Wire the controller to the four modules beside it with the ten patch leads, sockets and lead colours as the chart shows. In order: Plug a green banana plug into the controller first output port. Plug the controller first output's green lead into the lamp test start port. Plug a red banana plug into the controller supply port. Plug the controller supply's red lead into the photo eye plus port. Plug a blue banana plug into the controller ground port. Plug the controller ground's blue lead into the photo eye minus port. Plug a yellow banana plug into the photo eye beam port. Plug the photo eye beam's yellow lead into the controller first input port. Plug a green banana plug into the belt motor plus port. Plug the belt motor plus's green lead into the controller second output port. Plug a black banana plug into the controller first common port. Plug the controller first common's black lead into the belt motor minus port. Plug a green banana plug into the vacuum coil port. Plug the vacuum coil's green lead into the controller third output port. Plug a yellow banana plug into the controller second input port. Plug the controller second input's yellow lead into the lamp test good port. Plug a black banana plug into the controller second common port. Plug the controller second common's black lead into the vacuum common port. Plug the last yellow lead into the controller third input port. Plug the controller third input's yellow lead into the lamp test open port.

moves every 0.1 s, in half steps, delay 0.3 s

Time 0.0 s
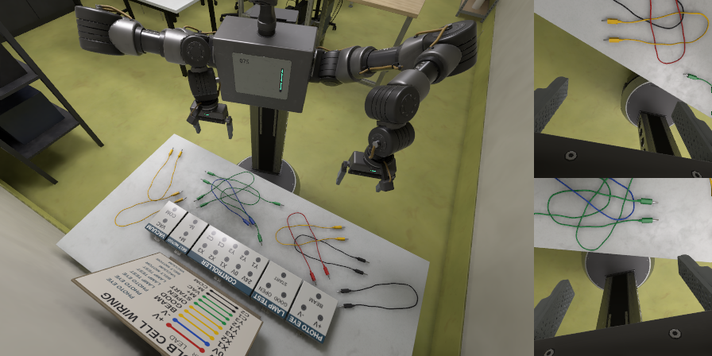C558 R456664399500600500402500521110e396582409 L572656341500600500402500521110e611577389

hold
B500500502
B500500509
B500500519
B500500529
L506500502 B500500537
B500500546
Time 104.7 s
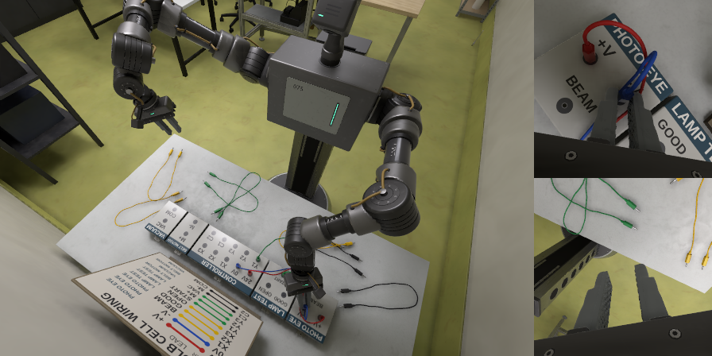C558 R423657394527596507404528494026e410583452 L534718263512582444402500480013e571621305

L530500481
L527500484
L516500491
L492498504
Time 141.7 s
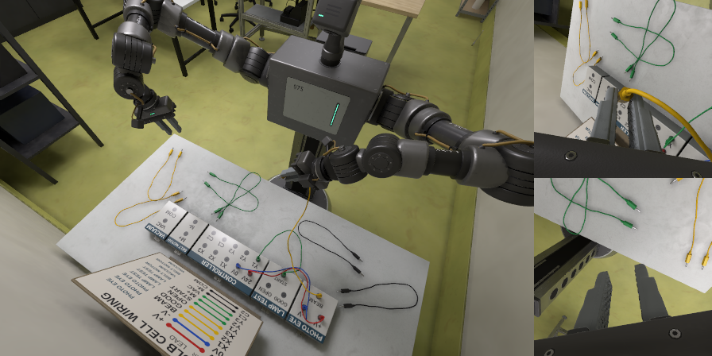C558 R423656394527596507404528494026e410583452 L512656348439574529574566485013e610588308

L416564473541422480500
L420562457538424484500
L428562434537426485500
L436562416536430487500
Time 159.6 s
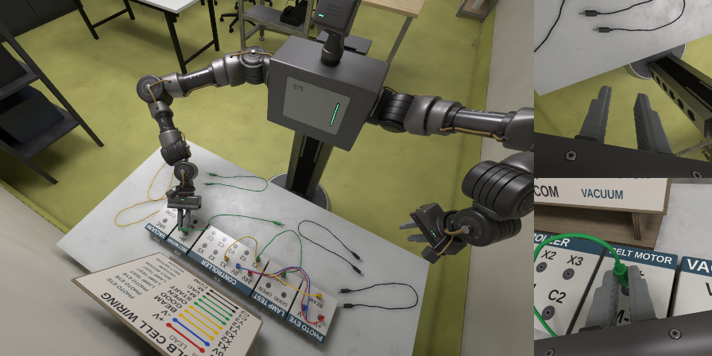C558 R426716326494557418400500508012e401646432 L598656303491596526450473582026e653582324

R500512500
R499512502
R500516500
R500518500
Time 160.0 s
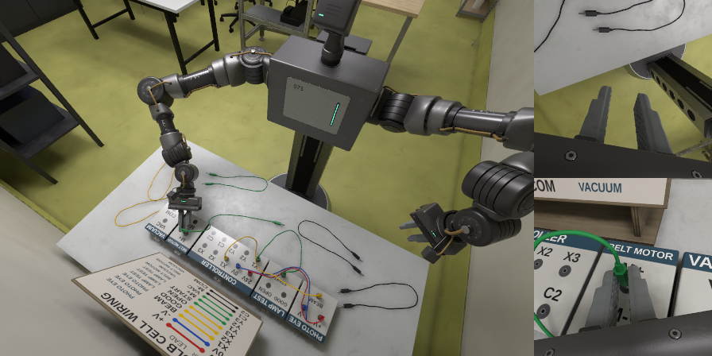C558 R426718326494557418400500508012e402648432 L598656303491596526450473582026e653582324

R500518500
R499518502
R499522502
R500526500
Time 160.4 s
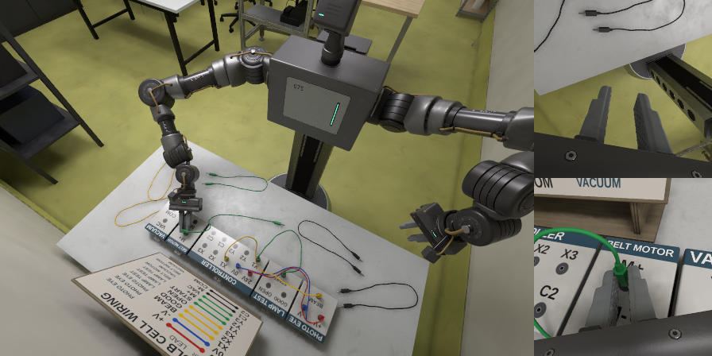C558 R426720326494557418400500508012e402649432 L598656303491596526450473582026e653582324

R500528500
R500526500
R498502499503500499500
hold
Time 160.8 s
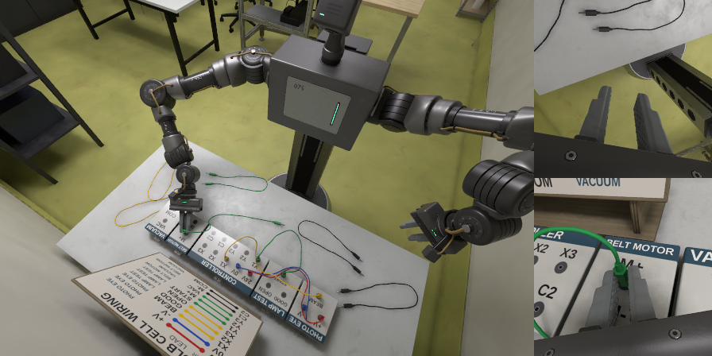C558 R426721326493556417400500508012e402651432 L598656304491596526450473582026e653582324

hold
hold
hold
hold
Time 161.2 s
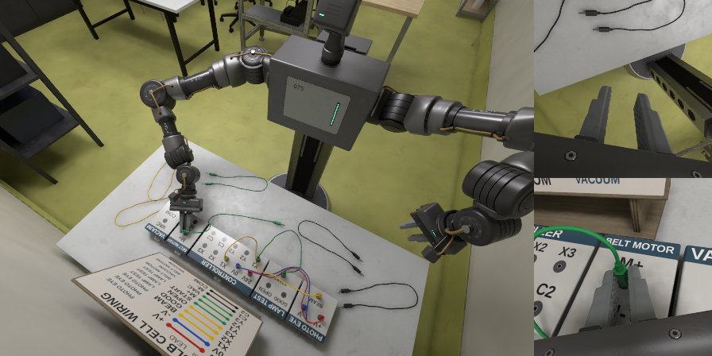C558 R426721326494556418400501508012e402650432 L598656303491596526450473582026e653582324

R500500500504500501500
R500498500
hold
hold
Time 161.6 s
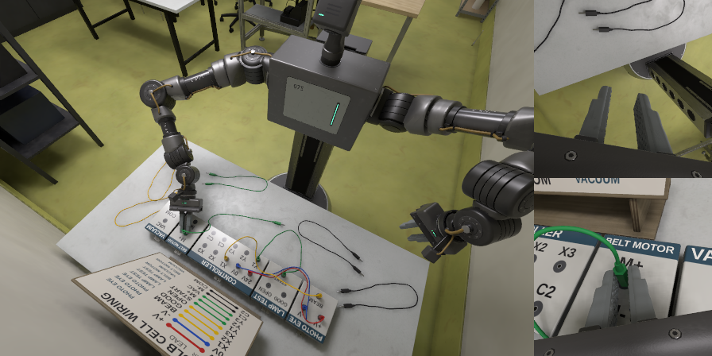C558 R426721326494557418400500508012e402650432 L598656303491596526450473582026e653582324

hold
hold
R500498500500500500514
hold
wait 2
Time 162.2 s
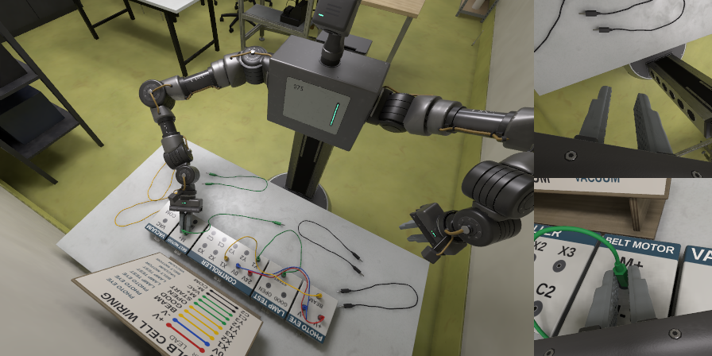C558 R426721326494558419400500508012e402650432 L598656303491596526450473582026e653582324

R502488513
R503464535
R511440553501494504500
R521428560502484513500
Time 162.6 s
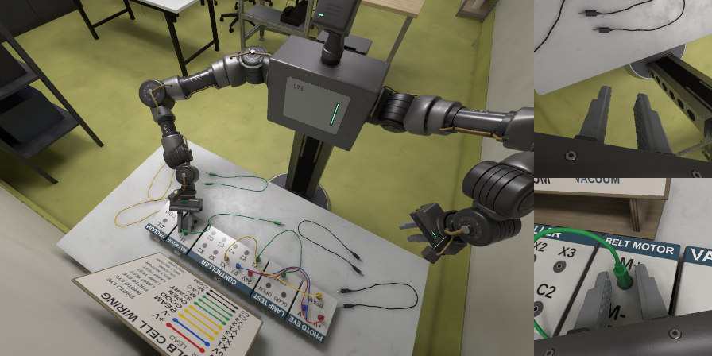C558 R426721326494558419400500508026e402649433 L598656303491596526450473582026e653582324

R531434549505466527500e487448542
R537452534508446543500e491450525
R540472518508432556500e495462507
R542486513505426559500e499472497
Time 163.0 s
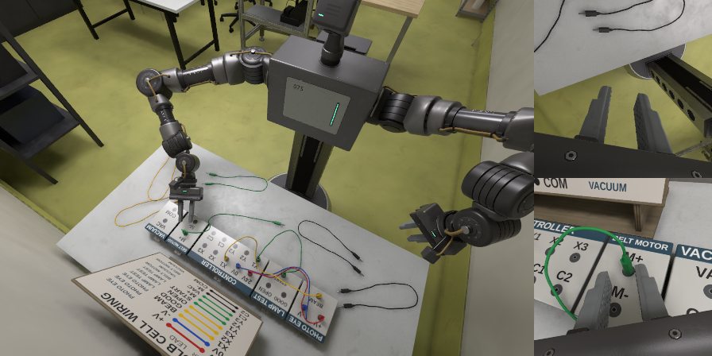C558 R429709337496558419400494500026e399641443 L598656303491596526450473582026e653582324

R547494510502424556500e499480491
R550496509498424554500e502482484
R550500507494424553500e500486481
R550502507490422552500e501484479
